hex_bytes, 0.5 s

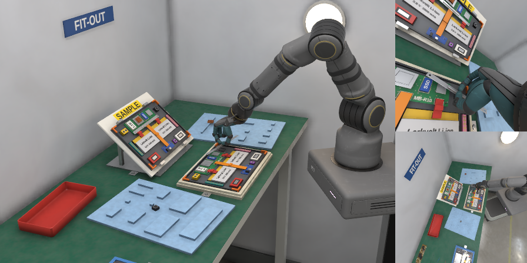R 60 722 1497, -6 100 -6, -63 1 78, 0, tips 14 31 91, 16 45 92, 5 38 53. Base. Camera 764, -1 41 91, 100 3 0

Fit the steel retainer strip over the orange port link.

AC963F85784C8383AAFFA800800800800800800800800800800800800
